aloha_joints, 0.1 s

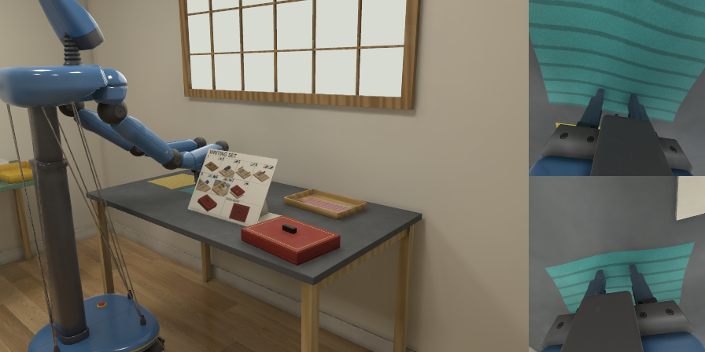R joints -7 42 55 0 -97 94, 666 -146 17, 0 0 -100, -100 -5 0, 45. L joints -18 46 48 0 -94 -69, 656 28 16, 0 0 -100, -100 -6 0, 45. Torso joints 617. Base. Camera -699 -1929 654, 66 71 -25, 73 -68 -2
[-0.315, 0.800, 0.839, -0.002, -1.636, -1.199, 0.48, -0.118, 0.733, 0.965, 0.000, -1.696, 1.636, 0.48, 0.617, 0.000, 0.000, 0.000]

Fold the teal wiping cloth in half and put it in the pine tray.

[-0.316, 0.798, 0.835, -0.002, -1.630, -1.199, 0.48, -0.117, 0.731, 0.962, 0.000, -1.691, 1.636, 0.48, 0.617, 0.000, 0.000, 0.000]
